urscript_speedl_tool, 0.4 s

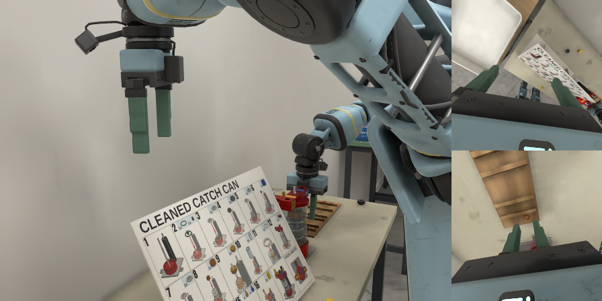R 235 451 1145, 0 100 0, 86 0 -51, 27. L -106 104 578, 0 100 0, 10 0 99, 110. Base. Camera 515, 0 21 98, 100 2 0

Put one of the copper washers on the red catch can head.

speedl(in_tool([0.000, 0.001, 0.016, 0.00, 0.00, 0.00]), a=5) # right
rq_move(193) # right
speedl(in_tool([0.000, 0.000, 0.000, 0.00, 0.00, 0.00]), a=5) # left
rq_move(0) # left
set_base([0.000, 0.000, 0.000])
